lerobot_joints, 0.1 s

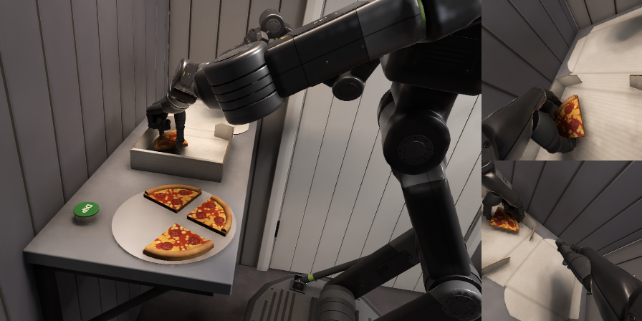R joints 15 22 -12 114 21 -85 11, 457 -212 922, 0 0 -100, 98 18 0, 0, tips 65 96 80, 23 80 105, 5 84 111, -13 78 106, -32 69 91. L joints 58 24 -85 78 41 -43 36, 532 33 829, 1 -1 -100, -85 53 -1, 46, tips 15 -4 124, 16 -85 125, 6 -44 68, -10 -41 61, -21 -40 55. Torso joints 384. Base. Camera 161 826 1248, 19 -86 -47, -96 -27 12
{"right_j1.pos": 14.6, "right_j2.pos": 21.9, "right_j3.pos": -12.4, "right_j4.pos": 114.3, "right_j5.pos": 20.9, "right_j6.pos": -85.2, "right_j7.pos": 10.6, "right_grip.pos": 0, "right_thumb_x.pos": 64.6, "right_thumb_y.pos": 95.9, "right_thumb_z.pos": 79.9, "right_index_x.pos": 23.0, "right_index_y.pos": 80.2, "right_index_z.pos": 104.7, "right_middle_x.pos": 4.5, "right_middle_y.pos": 84.2, "right_middle_z.pos": 111.0, "right_ring_x.pos": -13.0, "right_ring_y.pos": 78.2, "right_ring_z.pos": 106.1, "right_little_x.pos": -31.9, "right_little_y.pos": 68.8, "right_little_z.pos": 91.1, "left_j1.pos": 58.3, "left_j2.pos": 23.7, "left_j3.pos": -85.4, "left_j4.pos": 78.1, "left_j5.pos": 41.2, "left_j6.pos": -43.2, "left_j7.pos": 36.4, "left_grip.pos": 48, "left_thumb_x.pos": 15.1, "left_thumb_y.pos": -3.5, "left_thumb_z.pos": 123.8, "left_index_x.pos": 15.7, "left_index_y.pos": -85.4, "left_index_z.pos": 125.3, "left_middle_x.pos": 6.3, "left_middle_y.pos": -43.6, "left_middle_z.pos": 68.4, "left_ring_x.pos": -10.1, "left_ring_y.pos": -40.9, "left_ring_z.pos": 60.5, "left_little_x.pos": -21.4, "left_little_y.pos": -40.5, "left_little_z.pos": 54.9, "t1.pos": 384.2, "forward.pos": 0.0, "left.pos": 0.0, "turn_left.pos": 0.0}

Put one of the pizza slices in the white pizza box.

{"right_j1.pos": 14.6, "right_j2.pos": 21.9, "right_j3.pos": -12.4, "right_j4.pos": 114.3, "right_j5.pos": 20.9, "right_j6.pos": -85.2, "right_j7.pos": 10.6, "right_grip.pos": 0, "right_thumb_x.pos": 64.0, "right_thumb_y.pos": 96.0, "right_thumb_z.pos": 79.3, "right_index_x.pos": 23.1, "right_index_y.pos": 80.7, "right_index_z.pos": 105.3, "right_middle_x.pos": 4.5, "right_middle_y.pos": 84.2, "right_middle_z.pos": 110.9, "right_ring_x.pos": -12.9, "right_ring_y.pos": 78.1, "right_ring_z.pos": 106.0, "right_little_x.pos": -32.2, "right_little_y.pos": 69.5, "right_little_z.pos": 91.7, "left_j1.pos": 57.1, "left_j2.pos": 23.0, "left_j3.pos": -85.4, "left_j4.pos": 76.3, "left_j5.pos": 40.2, "left_j6.pos": -41.7, "left_j7.pos": 36.3, "left_grip.pos": 33, "left_thumb_x.pos": 15.7, "left_thumb_y.pos": -6.7, "left_thumb_z.pos": 123.9, "left_index_x.pos": 15.9, "left_index_y.pos": -82.3, "left_index_z.pos": 125.3, "left_middle_x.pos": 6.3, "left_middle_y.pos": -43.6, "left_middle_z.pos": 68.3, "left_ring_x.pos": -10.2, "left_ring_y.pos": -41.0, "left_ring_z.pos": 60.2, "left_little_x.pos": -21.0, "left_little_y.pos": -40.5, "left_little_z.pos": 54.9, "t1.pos": 384.2, "forward.pos": 0.1, "left.pos": 0.0, "turn_left.pos": 0.0}
